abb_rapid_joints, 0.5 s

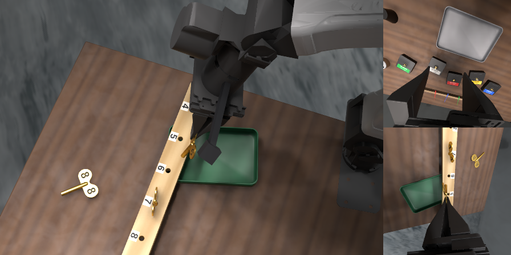R joints 1 -16 124 52 84 86, 335 -233 914, 33 11 -94, 93 9 34, 1. L joints 0 28 72 83 87 -4, 399 296 910, -6 -4 -100, 6 100 -5, 75. Camera 268 144 1795, 8 -40 -91, -98 -19 0
T_ROB_R: MoveAbsJ [1.1,-16.1,124.1,52.3,84.0,85.8], vmax, fine, tool0;
T_ROB_R: g_MoveTo 1.1;
T_ROB_L: MoveAbsJ [-0.1,28.5,72.1,83.0,87.5,-4.0], vmax, fine, tool0;
T_ROB_L: g_MoveTo 75.0;

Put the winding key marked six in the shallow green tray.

T_ROB_R: MoveAbsJ [-12.7,-30.6,143.3,37.0,69.6,64.7], vmax, fine, tool0;
T_ROB_R: g_MoveTo 0.0;
